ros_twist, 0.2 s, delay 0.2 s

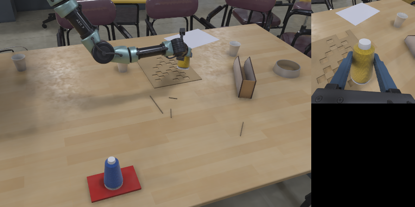R 622 78 136, 49 68 -55, 81 -58 0, 46. Camera 60 -1050 784, 28 75 -60, 94 -33 3

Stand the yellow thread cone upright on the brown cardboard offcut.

twist: {linear: {x: -0.077, y: 0.190, z: -0.060}, angular: {x: 0.36, y: -0.24, z: 0.08}}
gripper: {position: 0.036}
